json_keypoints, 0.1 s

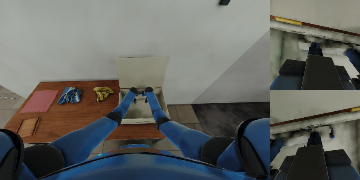R 653 -145 59, 40 0 -92, -1 -100 0, 6. L 654 -8 60, 41 0 -91, 0 -100 0, 6. Base. Camera 104 -3 901, 60 -2 -80, -4 -100 0
{"right": {"points": [604.6, -144.6, 169.0, 653.1, -132.0, 59.1, 652.8, -158.4, 59.1]}, "left": {"points": [604.6, -7.5, 169.3, 653.5, -20.7, 59.7, 653.6, 5.0, 59.7]}, "base": [0.0, 0.0, 0.000]}

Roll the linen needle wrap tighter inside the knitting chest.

{"right": {"points": [604.6, -146.7, 168.4, 653.2, -128.2, 58.6, 652.9, -166.4, 58.7]}, "left": {"points": [604.9, -5.4, 168.7, 653.7, -24.5, 59.1, 653.8, 13.0, 59.1]}, "base": [-0.2, -0.1, 0.000]}
